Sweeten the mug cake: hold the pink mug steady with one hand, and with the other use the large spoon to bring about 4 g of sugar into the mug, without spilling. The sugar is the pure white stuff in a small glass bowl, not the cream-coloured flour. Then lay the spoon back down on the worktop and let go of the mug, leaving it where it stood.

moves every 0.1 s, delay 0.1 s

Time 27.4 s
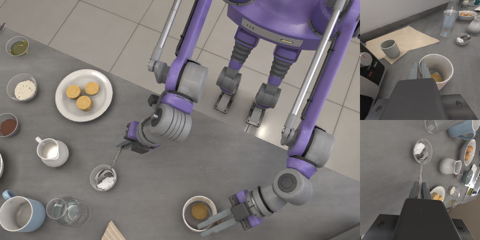C571 R458722311447585503418448522010e527661407 L511719256421550465459500591008e602662369

R503500498491510487500
R503501498490510488500
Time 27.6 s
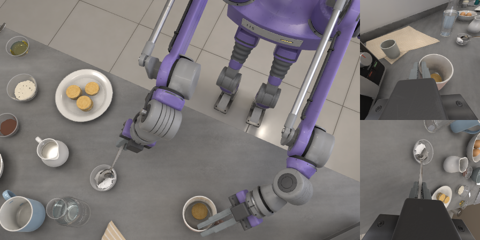C571 R459722310456590501415458531010e525662406 L511719256421550465459500591008e602662369

R503503499488510489500
R504504500486509491500
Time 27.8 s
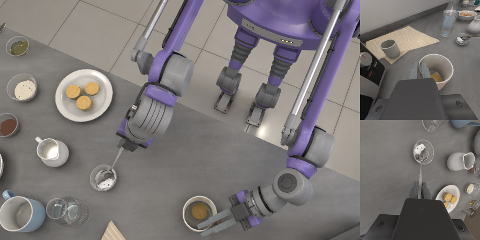C571 R460722310463593496414468541010e524661408 L511719256421550465459500591008e602662369

R504505501485509492500
R504507500484507494500
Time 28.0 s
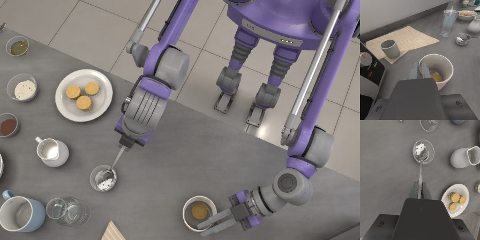C571 R460723310468594488416478549010e524657412 L511719256421550465459500591008e602662369

R503509501483506497500
R503510501482505499500
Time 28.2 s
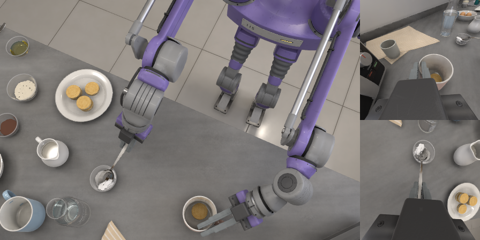C571 R461725310470593478418487555010e525652417 L511719256421550465459500591008e602663369

R503510501481504501500
R501510501481503502500
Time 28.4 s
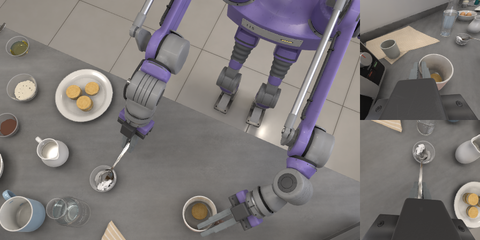C571 R462728310469589466420494559010e527648422 L511719256421550465459500591008e602663369

R500510501481503502500
R499508500480502502500
